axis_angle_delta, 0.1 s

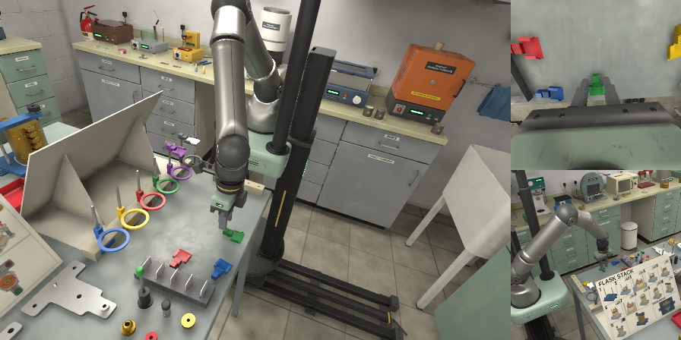R -24 511 49, 0 0 -100, 1 -100 0, 26. Base. Camera -189 986 591, 18 -79 -58, -94 -32 14

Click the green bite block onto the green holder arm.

position: 0.0 0.0 -1.7; rotation: -0.99 0.12 -0.08 0.1
base: 0.0 0.0 0.0
